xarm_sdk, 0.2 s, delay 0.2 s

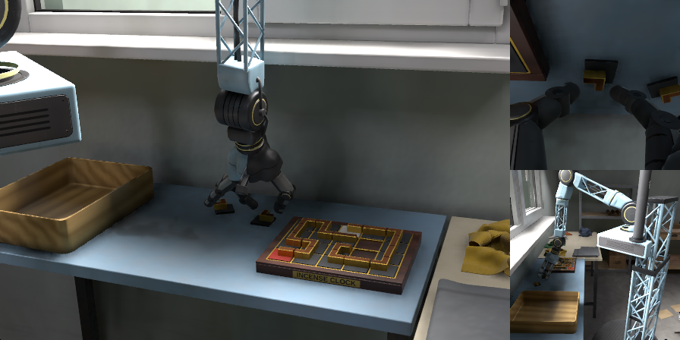R 662 233 50, 34 28 -90, -61 79 2, 38, tips 0 -32 176, 30 124 157, 0 30 178, -30 121 160. Camera -61 -992 624, 47 82 -33, 86 -51 -3
arm.set_servo_cartesian([662.4, 232.5, 49.6, 178.9, 25.7, -143.1])
arm.set_gripper_position(214)
arm.move_thumb(0.0, -31.9, 175.9)
arm.move_index(30.3, 124.4, 156.9)
arm.move_middle(0.0, 29.7, 178.1)
arm.move_ring(-30.3, 121.1, 160.2)

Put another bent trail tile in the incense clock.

arm.set_servo_cartesian([662.4, 231.7, 47.5, 178.8, 25.8, -142.9])
arm.set_gripper_position(215)
arm.move_thumb(0.0, -31.6, 175.9)
arm.move_index(30.3, 123.5, 157.5)
arm.move_middle(0.0, 29.3, 178.4)
arm.move_ring(-30.3, 125.4, 156.1)
